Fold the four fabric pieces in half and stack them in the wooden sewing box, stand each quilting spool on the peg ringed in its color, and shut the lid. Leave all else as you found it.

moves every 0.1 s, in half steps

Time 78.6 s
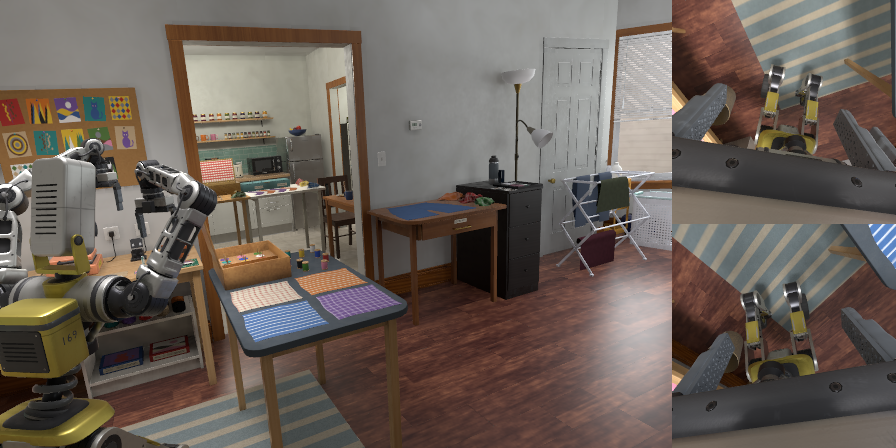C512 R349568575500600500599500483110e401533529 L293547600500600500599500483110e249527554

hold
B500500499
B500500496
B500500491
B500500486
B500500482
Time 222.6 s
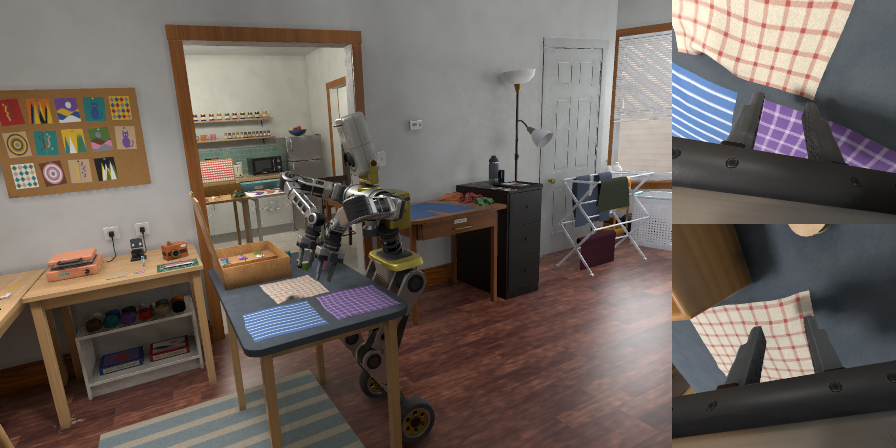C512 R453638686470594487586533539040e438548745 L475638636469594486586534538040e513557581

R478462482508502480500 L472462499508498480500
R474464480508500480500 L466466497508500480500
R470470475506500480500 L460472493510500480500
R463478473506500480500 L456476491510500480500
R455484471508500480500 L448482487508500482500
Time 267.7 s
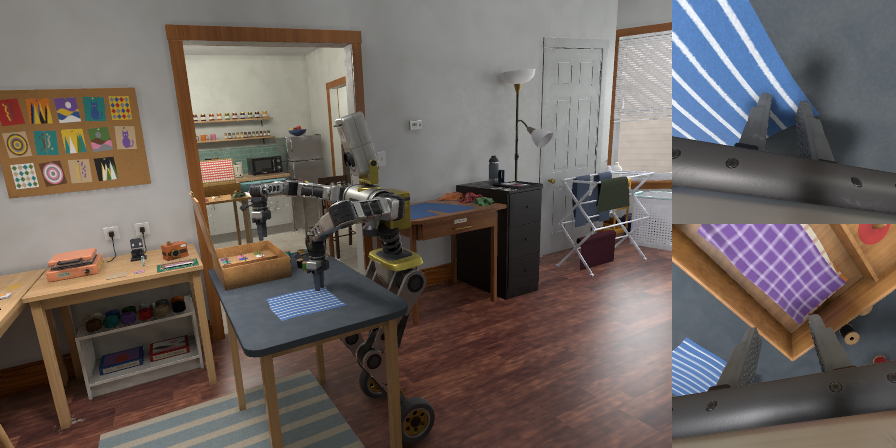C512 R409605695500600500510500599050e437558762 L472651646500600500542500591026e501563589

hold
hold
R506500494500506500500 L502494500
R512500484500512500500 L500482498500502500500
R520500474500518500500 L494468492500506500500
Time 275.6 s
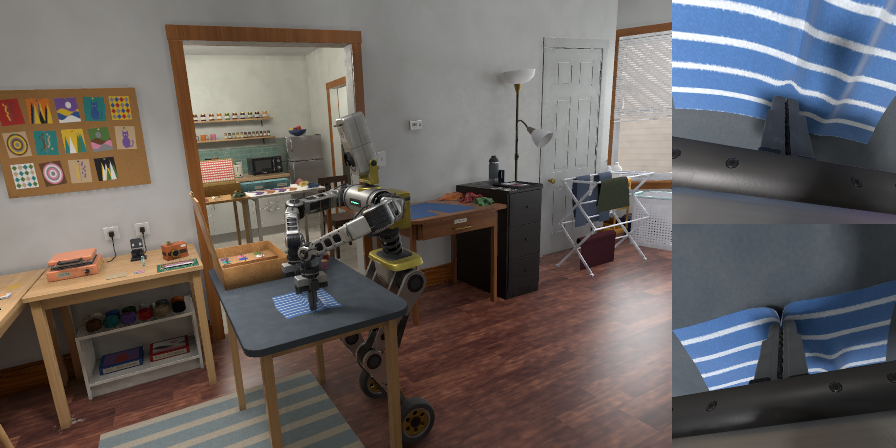C512 R451651637500600499592500538002e447576707 L468651596499600500592501539002e529565573

L502506498
R498508502
L500508498
R498506502
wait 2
R498494502 L502494498
R498478502 L500480498
R498456502498500500500 L500458498
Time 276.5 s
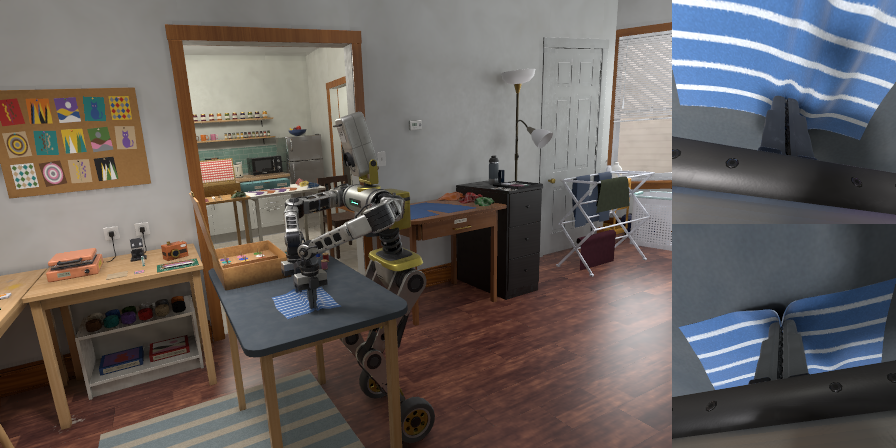C512 R451648637500600499592500538002e446575707 L468648596500600500592500539002e530565573

R500440502 L502440500498500498500
R500432502498500498500 L500430500
R498426500498500498500 L500426500
R498426500498500498500 L500428502e510472502
R498430502498498498500 L500430502500498500500e508468504
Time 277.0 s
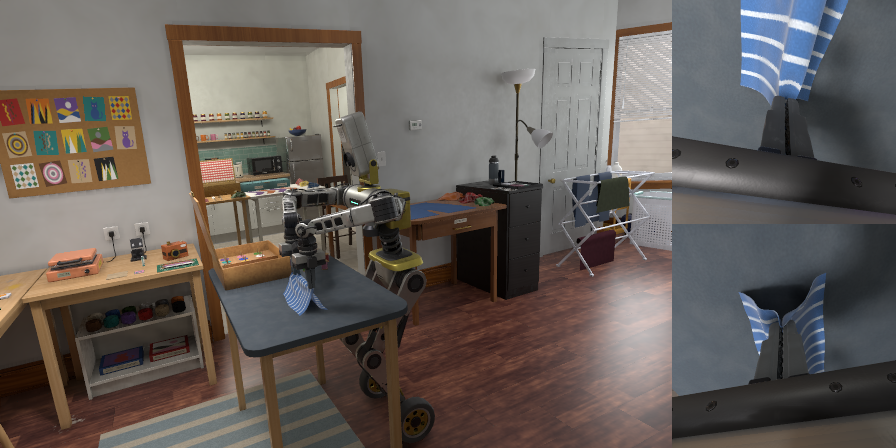C512 R450628637502600496592500538002e444565710 L468628597500600500592500539002e534558572

R494432506 L496432508
R490434512500496500500 L494434514500498500500
R480434524500494500500 L487434528500494500500
R471434535500492500500 L481434540500490500500
R463436545500490500500 L477438552500490498500
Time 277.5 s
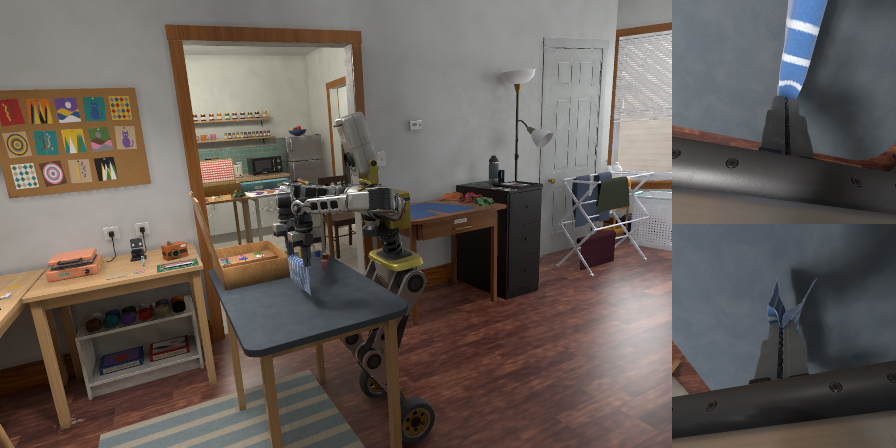C512 R446611642502600495590500543002e442556717 L465611602500600500590500543002e532551575

R459440549502488500500 L475442560500488498500
R455448551502486500500 L473448563500486500500e457460529
R453458551502484500500 L473456563500486500500
R455468547500484500500 L475470560500484500500
R457478543500484500500 L479482556500484500500
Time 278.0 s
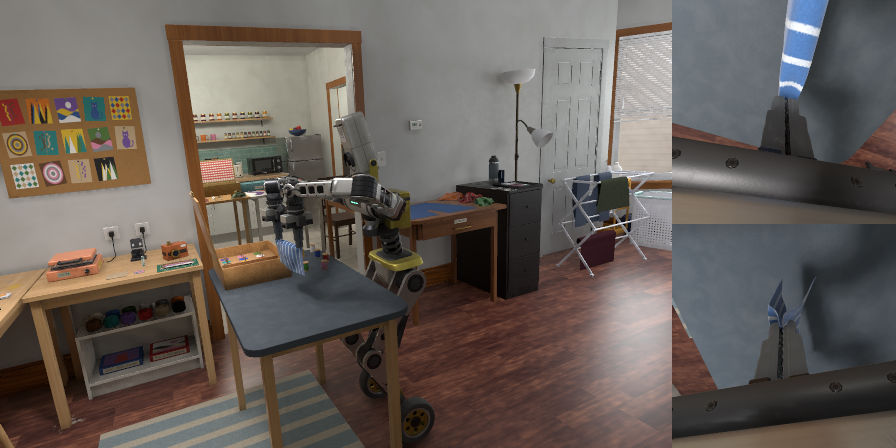C512 R433597657503600496583500556002e439551729 L457597621501600499583500556002e519542583

R457486539502482500500 L479488554502482498500
R455490535504482498500 L479490554504480498500e463482531
R453492533504480498500 L481492554504480496500e465484533
R455492531504476500500 L481492556506478494500e463490533
R453492531506474500500 L481492558508474492500e463494533
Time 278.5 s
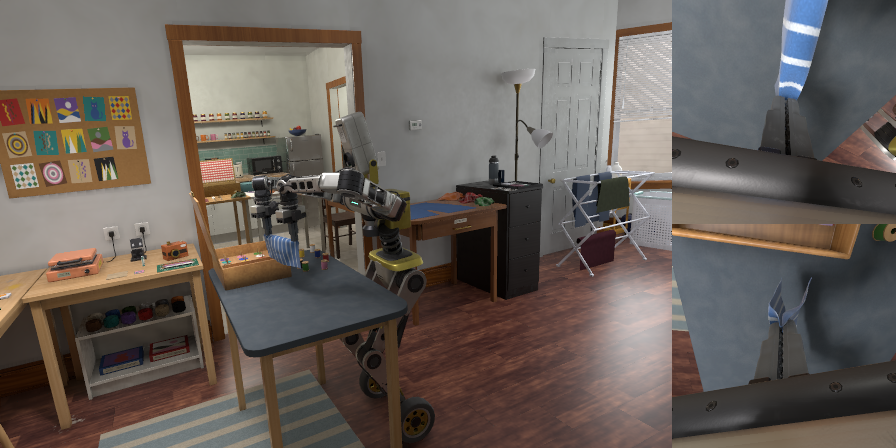C512 R422594666504600499571497570002e438551735 L452595635504600503572495570002e509538591

R451492529506474500500 L481494558510474492500e463496533
R453494527506474500500 L479496558510474492500e467498531
R454496525508472500500 L479496560510472492500e467502531
R454496523506472500500 L477496560512472492500e469502531
R456496523506472502500 L477498560512472494500
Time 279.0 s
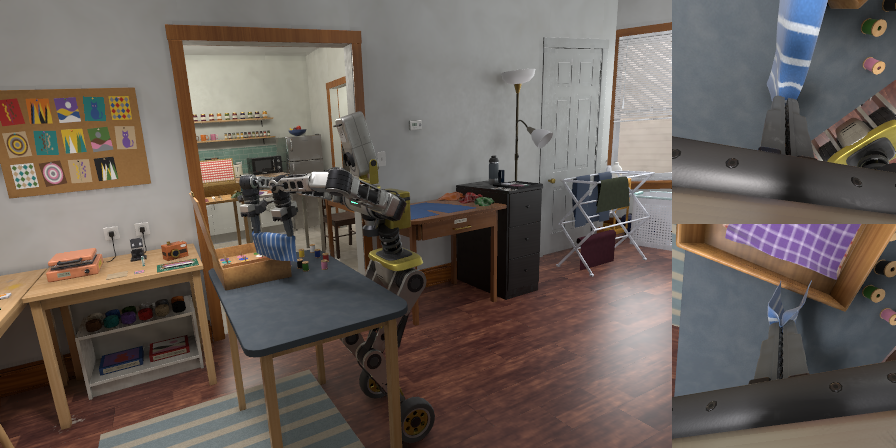C512 R407592674504600507549492587002e438551733 L446593653510598516548481586002e499537601

R458496523506472502500 L477498560512472494500
R458498521504472502500 L477498560512472496500
R460500519502472504500 L475500558512474496500
R462500519502474504500 L475500558512474496500e479502532
R462498517500474502500 L473500557510472498500
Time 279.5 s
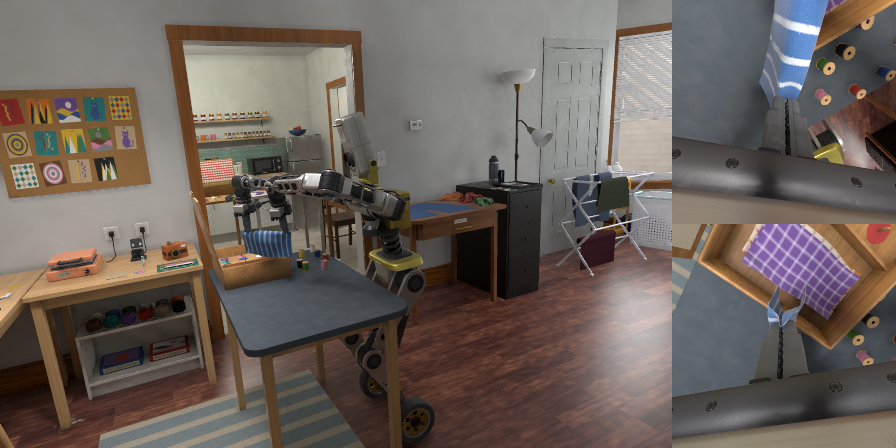C512 R396592680500599510525490596002e439551731 L439593669508595529523470593002e492539609

R462500515500470504500 L471500557510472498500
R462502513502470504500 L471502557512472498500
R464502513502470504500 L469502557512470500500
R466500511500468504500 L469500557510470500500e485498534
R466500511500470504500 L467500559510470500500e487496536
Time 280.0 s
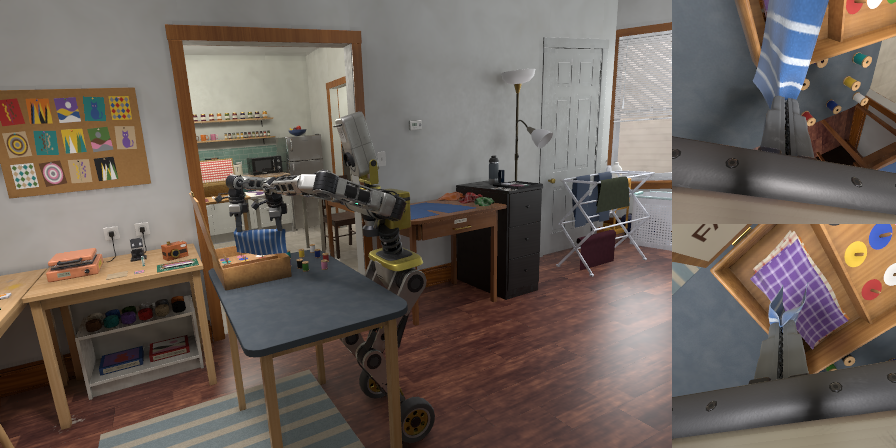C512 R387592683494599510499490600002e439552729 L431593684500592538499462592002e487540618

R468502511500472504500 L465502557510470502500e487500534
R472502513500472504500 L467504553512472502500e487504532
R474502515500474502500 L467504553512476502500
R474502517500476502500 L467504553510478504500
R476504520500480502500 L469504551510480504500
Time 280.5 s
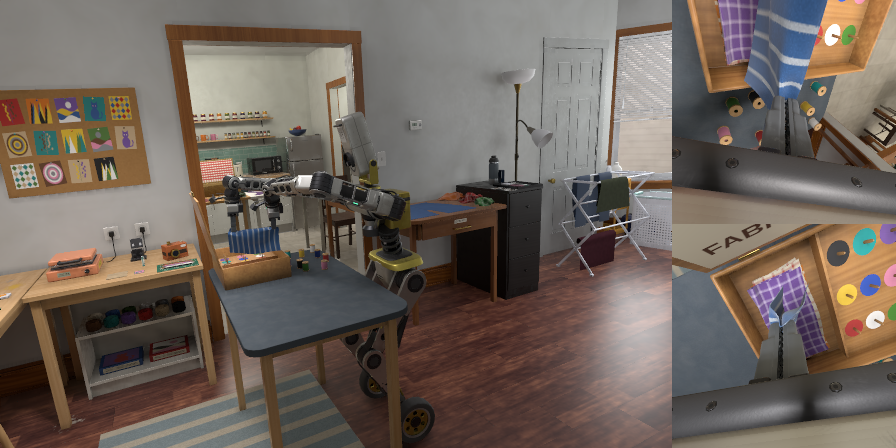C512 R378593688489599507472490595002e439553728 L420594701487587547475452584002e483541628

R478504526498484502500 L473504547512482504500
R479508528500486502500 L475508546512486504500
R481514530502490502500 L477516546512490504500
R481534532508492502500 L479534544512492506500e486522526
R483552532514492504500 L479552542510494506500e488530524
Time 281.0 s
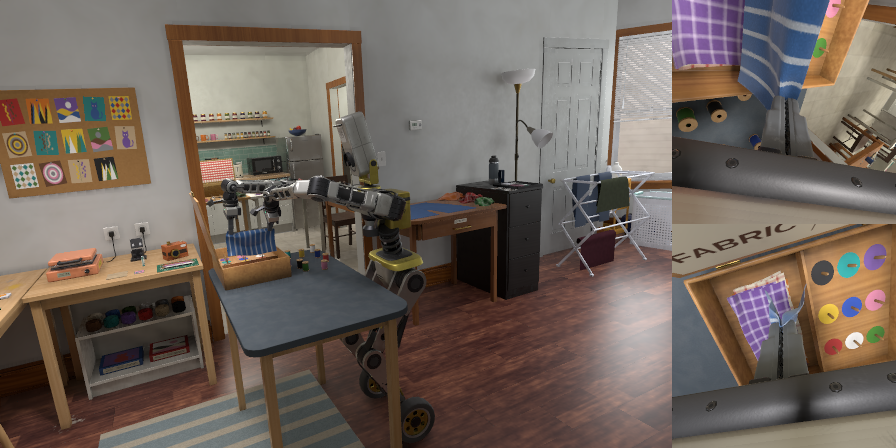C512 R373597695487599508462487592002e437555733 L414598712478582553468443575002e480546635

R485560530516496506500 L483562538510496504500e486540520
R486558526516498508500 L485562532510498504500
R490546520512498506500 L492548522506500504500
R494530514508498504500 L496534514504500504500
R496514508 L498518508
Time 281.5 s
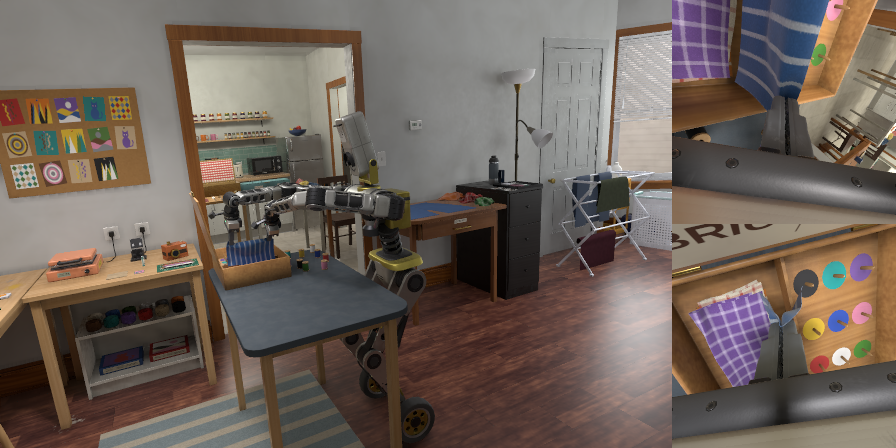C512 R370611701481596520461474588002e436560737 L411612720474577558469436570002e477556640

L500506502
R500500500
hold
hold
hold
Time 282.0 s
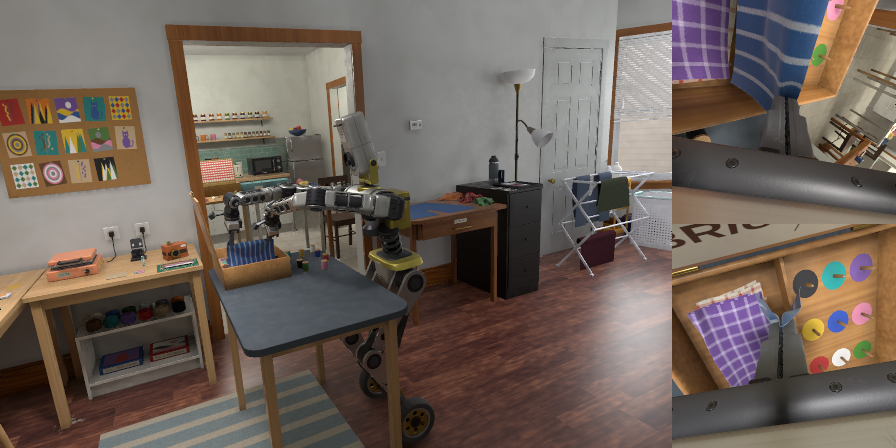C512 R370611702481596521461474588002e436561737 L411613720474577558469436570002e477556640

hold
R498504504502500500500 L500506504
R498512506 L500512508502500500500
R500520508 L500518508504500500500
R500524506 L500522506
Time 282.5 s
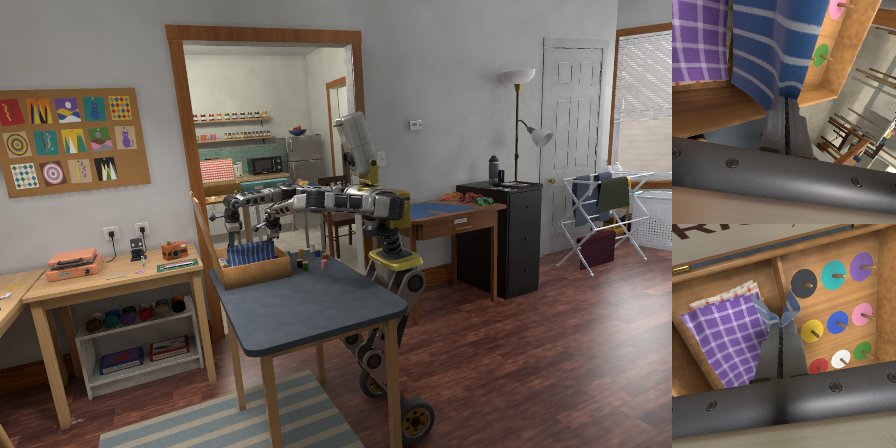C512 R370614703481596522461473588002e435562738 L410615721474576559469435569002e477558640

R502528496 L504526498498500498500
R506530488 L506528488492500496500
R508528480498500500500 L510528480490500496500
R510528476496500500500 L510526476490500496500
R510528474496500498500 L510524474490500496500e502490496
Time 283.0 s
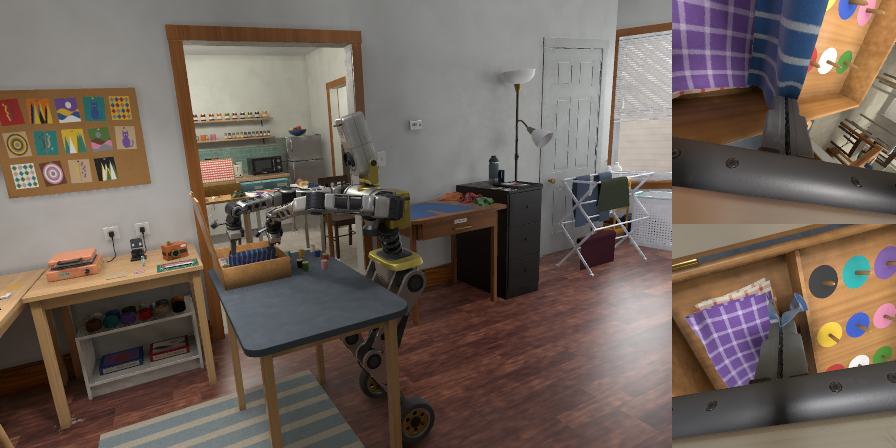C512 R372622700482596520461474588002e435565737 L412623718476580555467440573002e476560640

R510526476496500498500 L510524476490500496500
R510526476496500500500 L512524478492500496500
R510526474496498500500 L512524476492500496500
R510524474496498498500 L512524474490500496500
R510522474 L510522474488500494500e500510490
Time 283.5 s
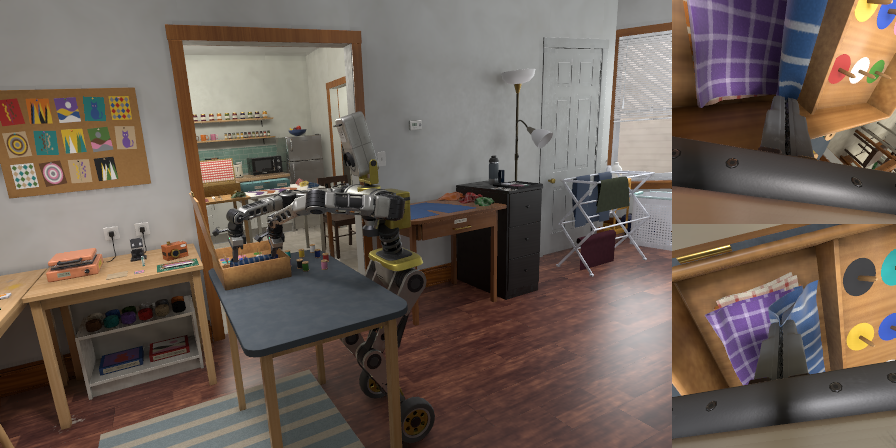C512 R375629693483597517460478589002e435569734 L415629711479586547465448578002e477558638

R510522474498500500500 L510520474488500494500
R511522472498500500500 L513520472490500494500
R513520472 L515518470490500496500
R513518470 L513516470490500496500
R513514472 L510512474490502496500
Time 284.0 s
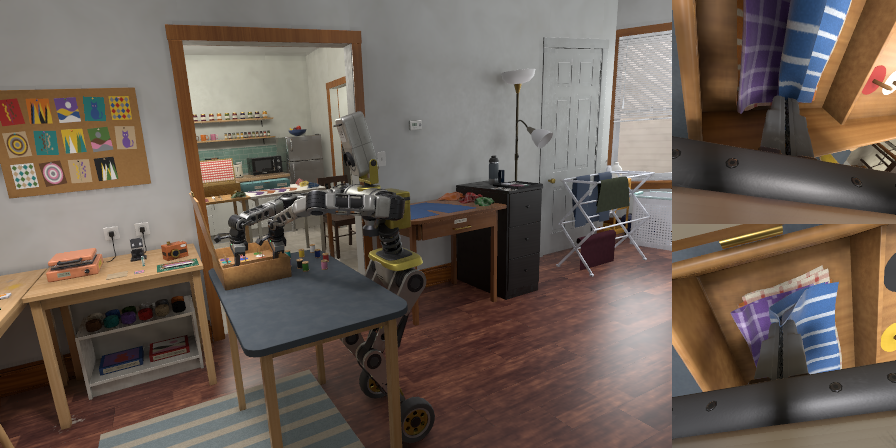C512 R379635684484597516460479589002e437572728 L419635702483591537463459583002e477559635

R510512476 L510510476492502496500
R506508484 L508508482496500498500
R504506488 L506506488496500498500
R504502492 L504502494
hold
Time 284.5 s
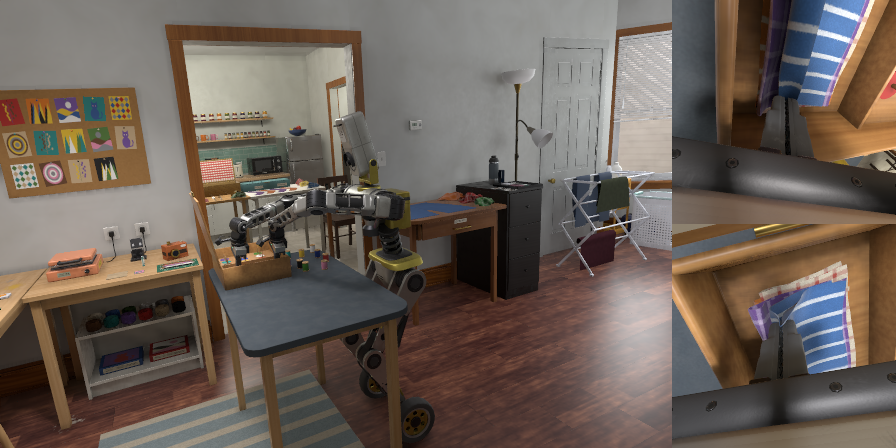C512 R380636680484597516460479589002e438574725 L421636699485593534463463585002e477558634

hold
hold
R500500498 L502500498
R500500496498500500500 L502498496498498498500
R502500494 L502498494496498498500
R502498494498500498500 L502498496496500498500
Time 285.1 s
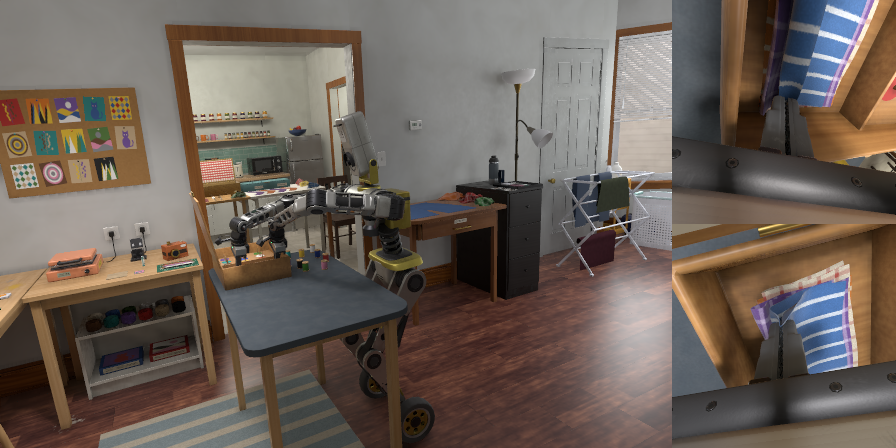C512 R380636680484598515460480589002e438573724 L421636698486594532461465585002e477558634

R502498494 L502498496496500498500
R500498496 L502498496496500498500
R500500496
R500500498
hold
hold
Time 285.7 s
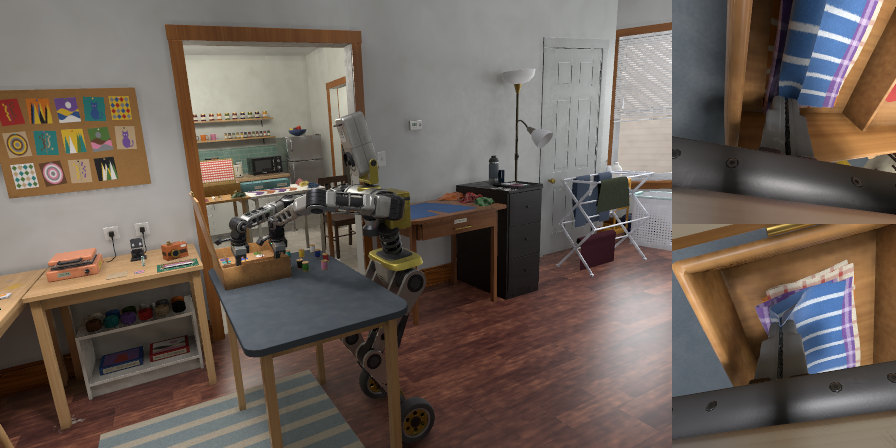C512 R381636679485598514460481590002e438574723 L421636697487594530461467586002e477557634

hold
R498498502500500500528 L500500502500500500524
R498498504 L498498504
R498500504 L498498504
R500500502
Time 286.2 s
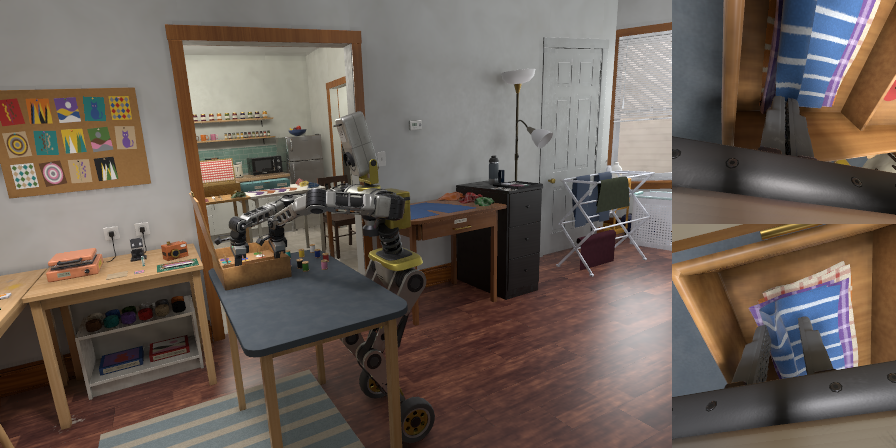C512 R380636680485598514460481590030e438573724 L421636698487594530461467586002e477557635

R502492498 L500492496
R502482498 L502482494e504482496
R504472496 L504474492e506476494
R506468496 L504470490
R506470496 L504470490
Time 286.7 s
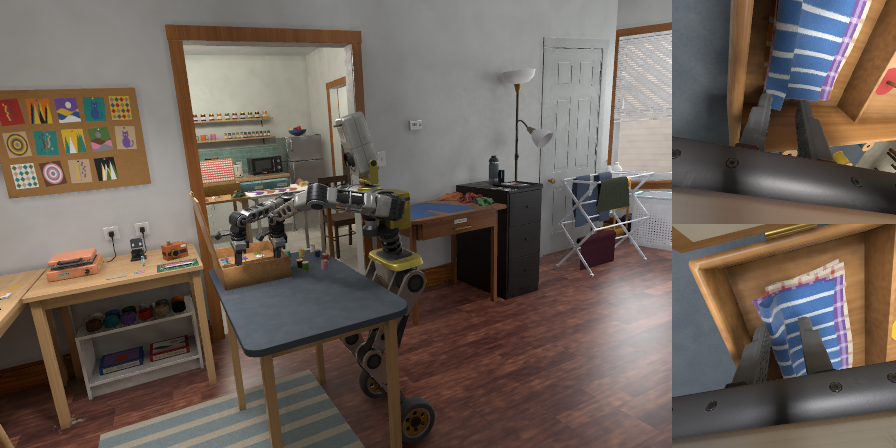C512 R381630679485598514460481590030e438571724 L422630696487594530461467586026e478553633

R504476496 L502476492
R500486498 L502488496
hold
hold
hold
R502494504498502498500 L502486496498502500500
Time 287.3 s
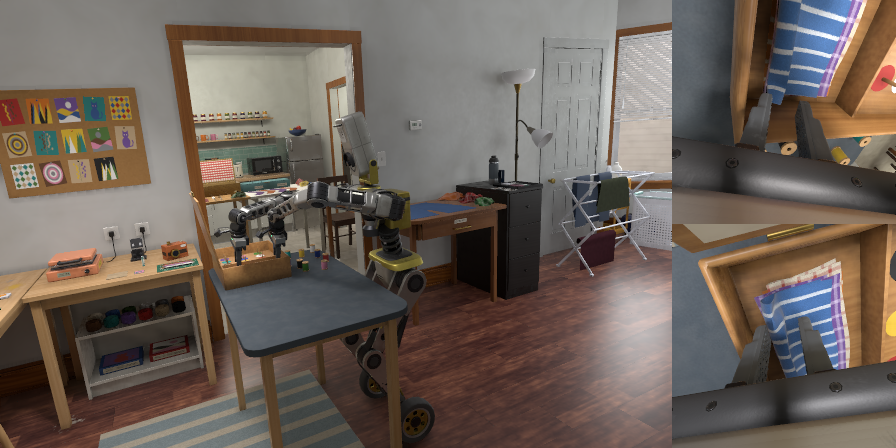C512 R382627678485598514460481590030e438569724 L422627695487594530461467586026e479551632

R500486508496504498500 L506468492496504498500
R500478512494506496500 L514450486494506498500
R502474512492508494500 L518442482492508498500e516458492
R502474514492512494500 L522444476490512498500
R504478516492516494530 L529452473490514496500
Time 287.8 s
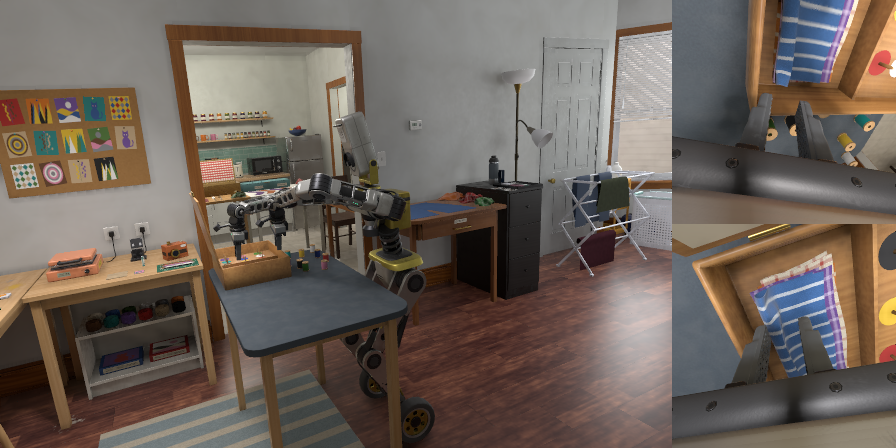C512 R382621681490599509466488593030e437566729 L426614691490596525467473591026e483542629

R504486518492522494500 L533464465490516496500
R506490518494528496500 L537474459492518498500
R508492518494530496500 L543478455492520498500
R510494516494530496500 L547482449492522498500e529472461
R510496518494532496500 L549486447490522498500
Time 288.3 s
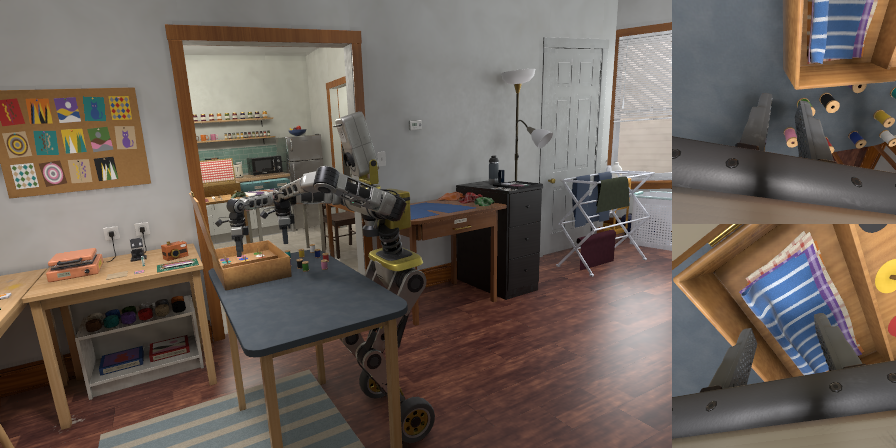C512 R383619686495600505488494599060e435565736 L436607680495598519482481596026e489535620

R512496516494532496500 L547488447490520498500
R512496514494530496500 L545488449492520498500
R514498512494530496500 L545490451492520498500
R514500512496532498500 L541494457492518498500
R514502510498532498540 L535494461494514498500e529488473
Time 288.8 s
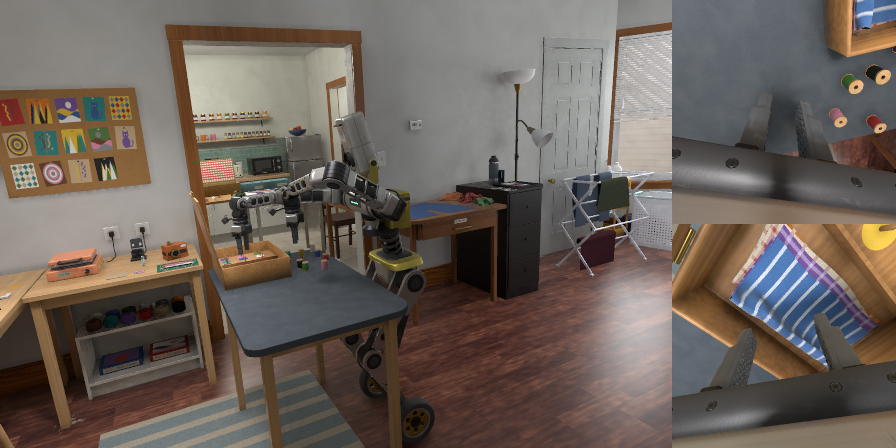C512 R387618690500600500521500598060e434565745 L450604665500599510502490599026e498531608

R514502508498532500500 L531494465494512500500
R516502510500532500500 L531494467494512500500
R516504510500532500500 L531494469496510500500
R516506508500532500500 L529496471496510500500
R518506508500532500500 L527496473496512500500
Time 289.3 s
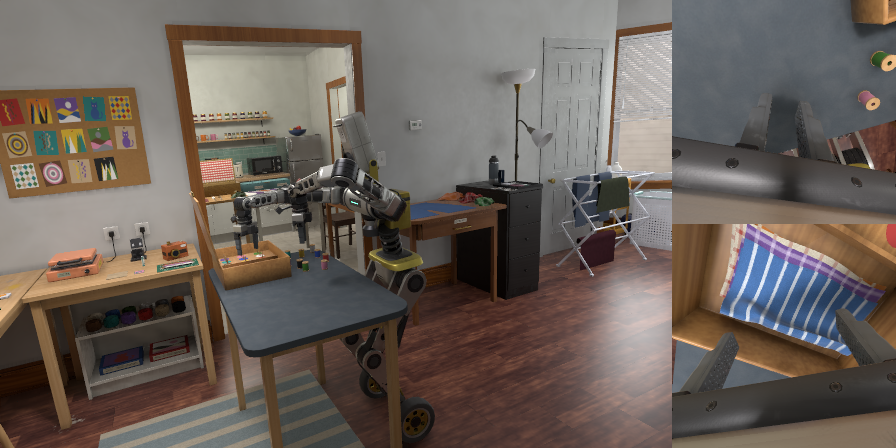C512 R392619693499600500550501586100e434565751 L459602656500600506513494599026e506529601

R516508510500532498500e502496518 L527496473496512500500
R514510508500532498500e502494514 L529496471494510500500
R514510506500532500500 L529498469494510500500
R516512506500532500500 L531498469496512500500e530494481
R512516506500532500500 L533500469496512500500
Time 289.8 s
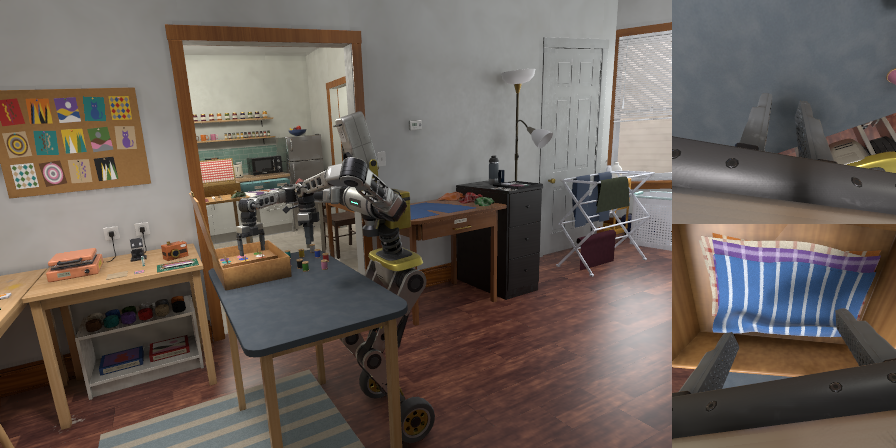C512 R396621695500600500575500567100e435565756 L467601648500600502524498597026e513528595

R510528504500530500500 L535500469496510500500
R510542500500526500500 L535500465498510500500
R510556498500524500500 L535500467500510500500
R510566496500522500500 L533500471500510500500
R506558496500516500500 L526500477
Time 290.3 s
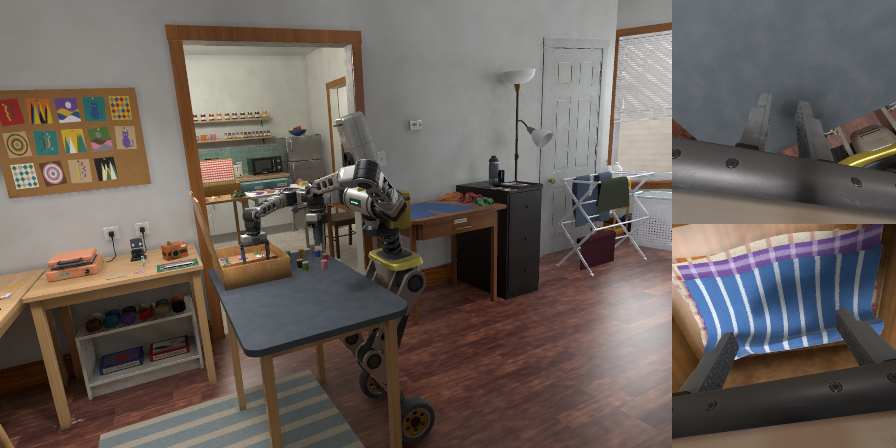C512 R399634695500600500589500545100e435570757 L476601639500600500534500594026e524531587

R504542496500510500500 L518500484500504500500
R502522498498506500500 L510500492
hold
R500500500500500500500
R500500500
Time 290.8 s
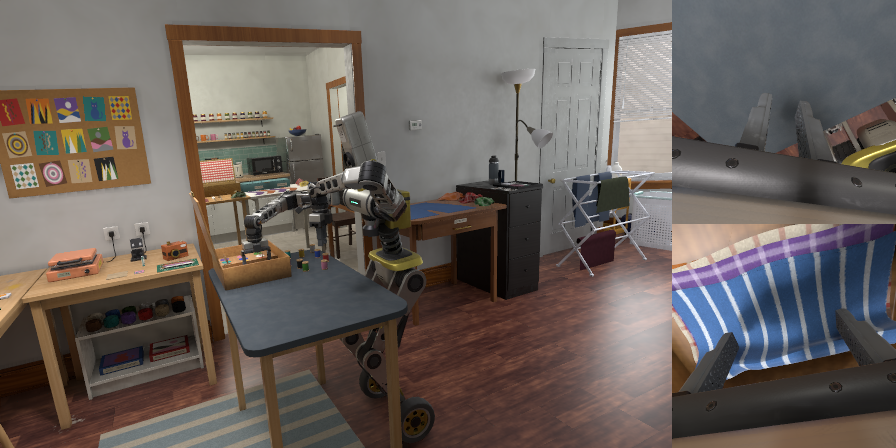C512 R399640695500600499591500541100e435573756 L479601637499600500536500593026e527532585

hold
R500500498
R502500494
R504500490
R504500488
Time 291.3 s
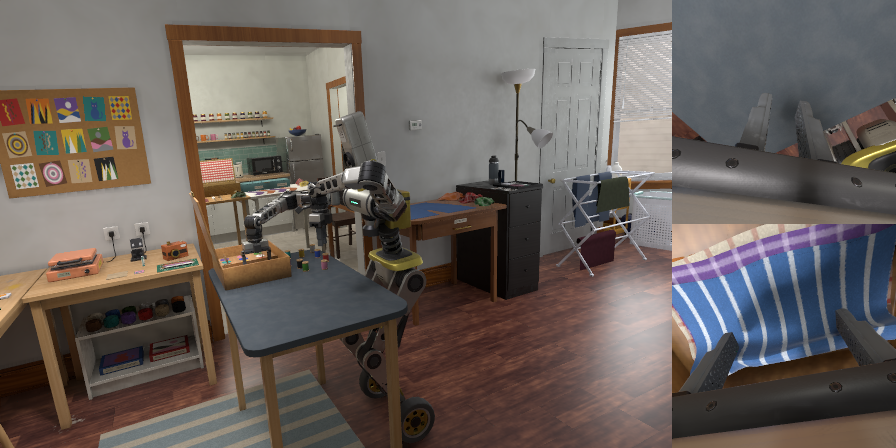C512 R400640693500600500591500541100e435573756 L479601637500600500536500593026e527532585

R504500486
R506500484
R506500484
R506500484
R506500486
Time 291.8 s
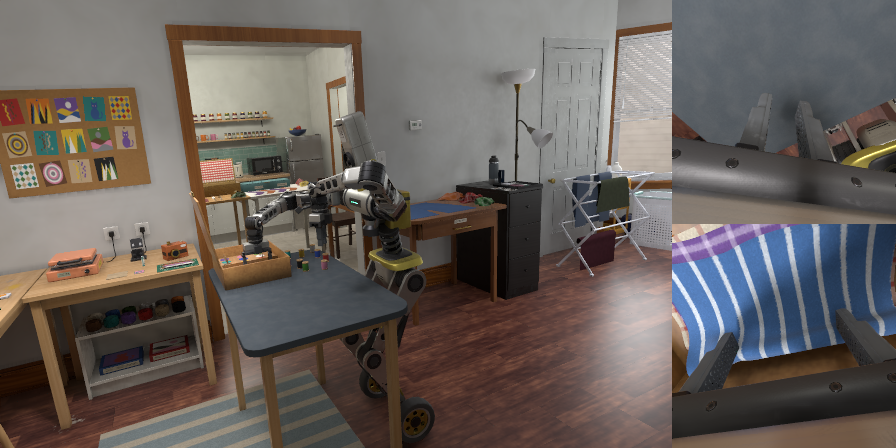C512 R401640689500600500591500541100e434573752 L479601637500600500536500593026e527532585

R506498486502500500500
R506498484
R506498484
R506498486
R506498488
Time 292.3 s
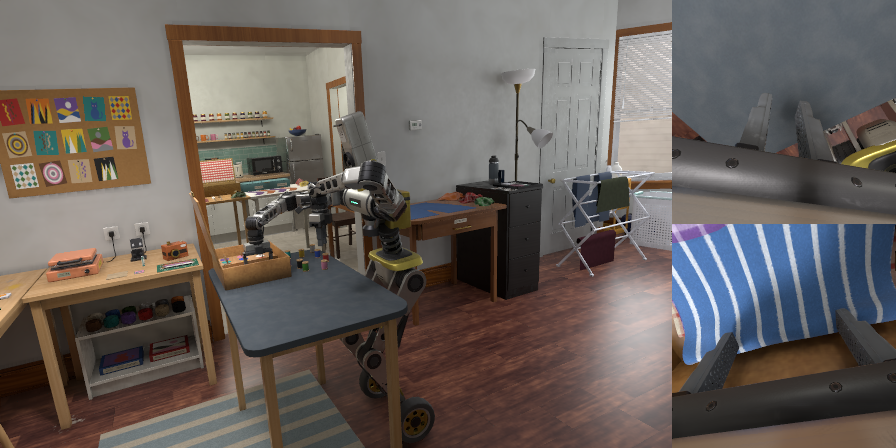C512 R403640685500600501591500541100e434573749 L479601637500600500536500593026e527532585

R504500490
R502500492
hold
hold
hold
R500488502
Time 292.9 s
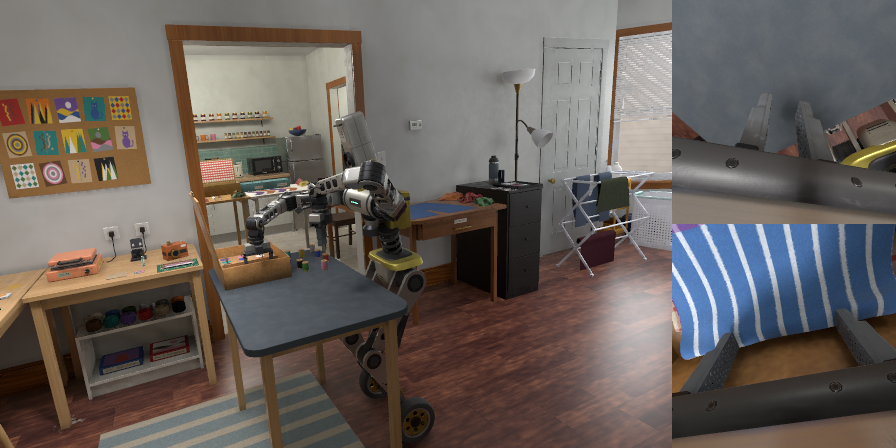C512 R404639683500600501591500541100e434573748 L479601637500600500536500593026e527532585

R500476504
R500466504498500498500
R498458506498498498500
R500450510500490500500
R504448512500482500460
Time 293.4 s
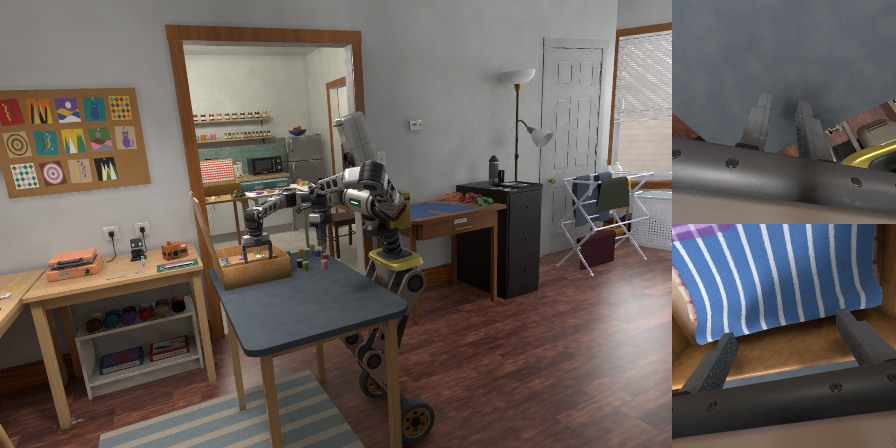C512 R403629685500600500590500544100e434569750 L479601637500600500536500593026e527532585

R506448514500476500500
R510450518500472500500
R512454520500470500500
R514462520500470500500
R514474518500472498500
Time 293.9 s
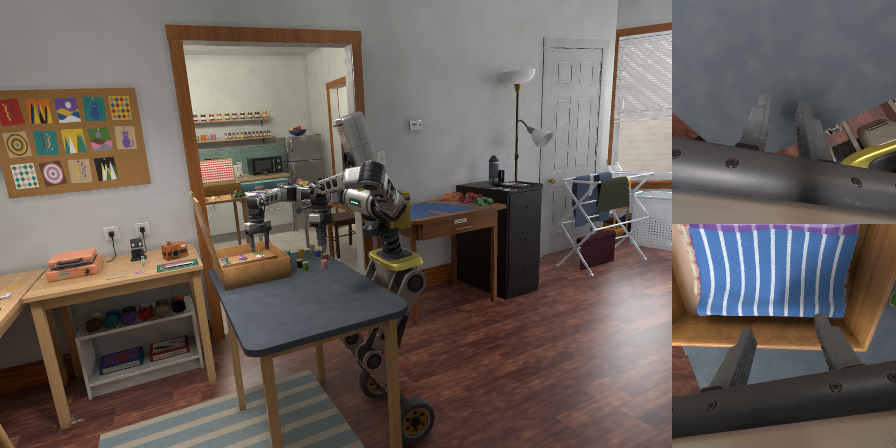C512 R406616690500600499575500566060e435563757 L479601637500600500536500593026e527532585

R512480514500472500494
R510484514500470500500
R510488512500470500500
R508488512500472500500
R510488512502472500500
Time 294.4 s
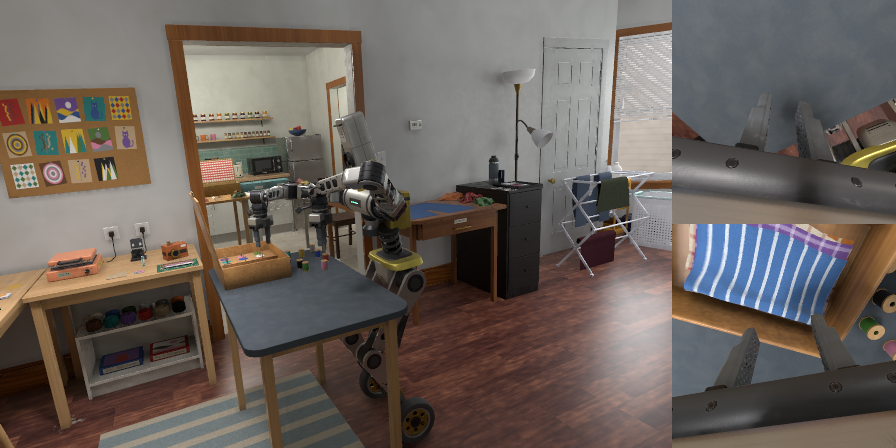C512 R409612694500600499554501584054e436562761 L479601637500600500536500593026e527532585

R510490512500470500500
R510492512500470500500
R508492512500472500500
R510492510500472500500
R510494510500472498500e504492510
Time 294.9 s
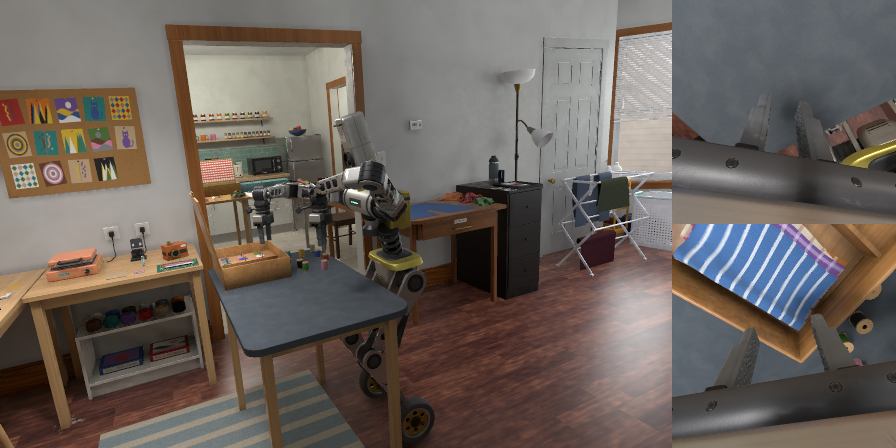C512 R412609697500600499528501596054e437561765 L479601637500600500536500593026e527532585

R508496510500470498500
R508498508500472500500
R508498506500478500500
R506500504500482500500
R502500504500486500500
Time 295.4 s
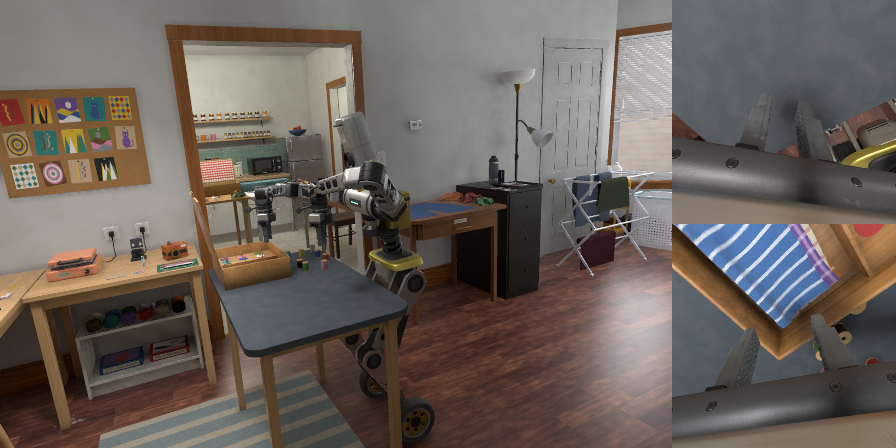C512 R414609699501600499504501600054e438560767 L479601637499600500536500593026e527532585

hold
hold
hold
R504500514500502504497
R507500530502504506497
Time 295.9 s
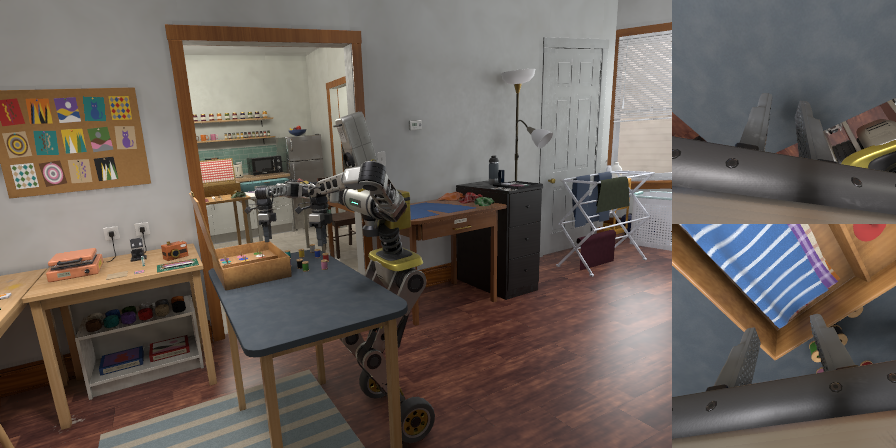C512 R414609701499600500502500600051e438561769 L479601636500600500536500593026e527532585

R509502548502508508500
R511504562502510512500
R513506572502512514500
R515506576502512514500
R514508578502512516500
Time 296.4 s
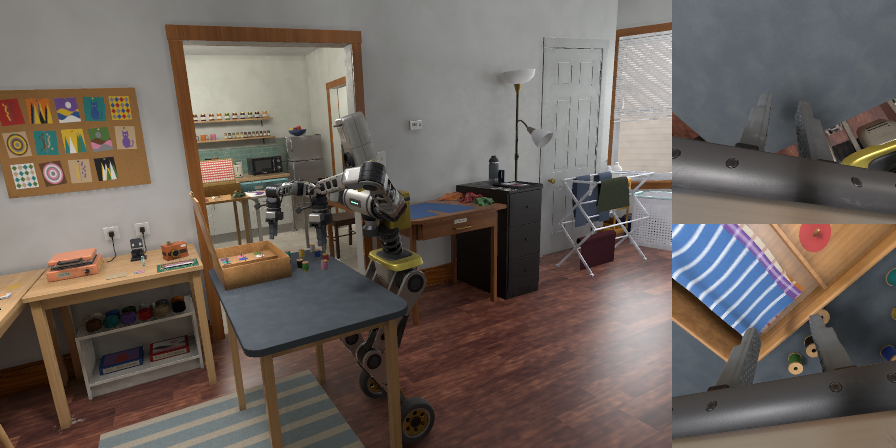C512 R417610718488599502512500599051e446562786 L479601637500600500536500593026e527532585

R514512578504512516500
R515514576504512514500
R515516574504512514500
R516520578504512514500
R516526580504512512500
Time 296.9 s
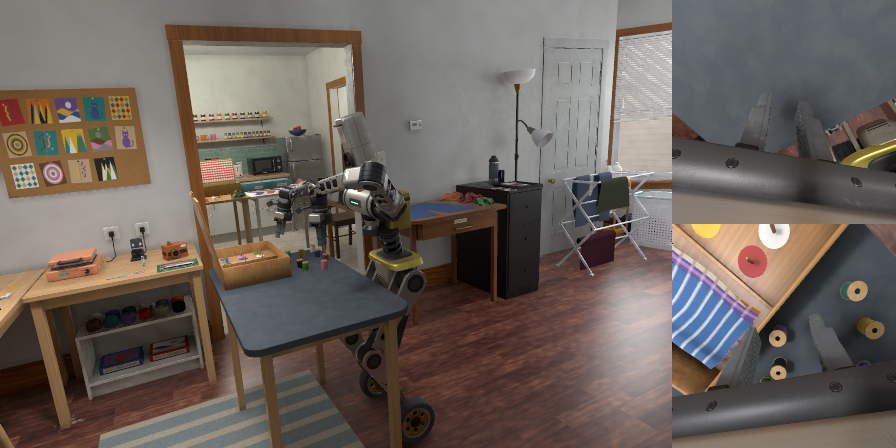C512 R421614740473596506523500597051e461567804 L479601636500600500536500593026e527532585

R518534580504512512500
R516542578506512514500
R515548570506510512500
R509550560504510512500
R501556544502508510500
